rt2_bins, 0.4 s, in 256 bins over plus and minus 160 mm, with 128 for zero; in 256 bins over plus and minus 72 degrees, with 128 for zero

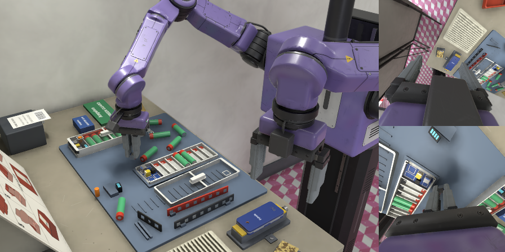R 538 -253 859, -1 -1 -100, 67 -74 0, 13. L 522 256 1067, 0 0 -100, 27 -96 0, 94. Base. Camera 991 600 1505, -52 -68 -51, -80 61 0

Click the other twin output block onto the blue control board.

0 125 174 127 127 128 181 255 128 128 128 128 128 128 0 128 128 128
